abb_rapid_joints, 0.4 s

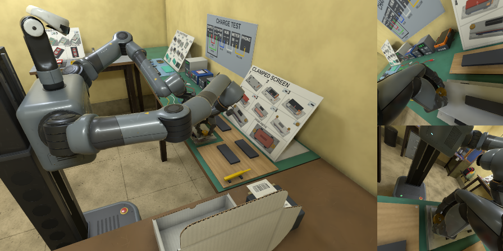R joints 88 37 -75 64 130 -98 -99, 576 -64 853, -1 0 -100, -83 56 0, 22, tips 16 24 124, 25 62 124, 6 62 125, -13 40 66. L joints 105 58 -106 119 69 -83 128, 576 136 854, 0 0 -100, -72 -70 0, 20, tips 18 -28 123, 25 -64 125, 6 -65 124, -13 -41 65. Torso joints 502. Base. Camera 228 -766 1398, 30 78 -55, 93 -36 0
T_ROB_R: MoveAbsJ [87.5,37.2,-74.7,63.9,130.4,-97.6,-99.5], vmax, fine, tool0;
T_ROB_R: g_MoveTo 21.6;
T_ROB_R: Set_thumb [16.0,24.3,123.6];
T_ROB_R: Set_index [24.9,62.4,124.5];
T_ROB_R: Set_middle [5.6,62.4,124.8];
T_ROB_R: Set_ring [-13.1,40.2,66.0];
T_ROB_L: MoveAbsJ [104.9,58.1,-106.2,118.6,69.3,-83.2,127.8], vmax, fine, tool0;
T_ROB_L: g_MoveTo 19.9;
T_ROB_L: Set_thumb [18.0,-28.4,123.2];
T_ROB_L: Set_index [25.1,-64.2,124.7];
T_ROB_L: Set_middle [5.6,-65.3,124.3];
T_ROB_L: Set_ring [-13.2,-40.5,65.5];
Set_torso [502.2];
Set_base [0.0,0.0,0.0];

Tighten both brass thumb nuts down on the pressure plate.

T_ROB_R: MoveAbsJ [88.4,58.1,-81.9,93.1,128.5,-58.5,-52.3], vmax, fine, tool0;
T_ROB_R: g_MoveTo 4.4;
T_ROB_R: Set_thumb [21.4,64.4,106.8];
T_ROB_R: Set_index [23.0,43.5,116.7];
T_ROB_R: Set_middle [5.6,42.6,114.5];
T_ROB_R: Set_ring [-13.2,40.3,60.8];
T_ROB_L: MoveAbsJ [103.0,74.7,-110.5,126.0,55.3,-49.6,82.3], vmax, fine, tool0;
T_ROB_L: g_MoveTo 3.8;
T_ROB_L: Set_thumb [21.3,-64.2,106.8];
T_ROB_L: Set_index [23.1,-43.6,116.7];
T_ROB_L: Set_middle [5.6,-45.9,116.0];
T_ROB_L: Set_ring [-13.2,-40.4,61.4];
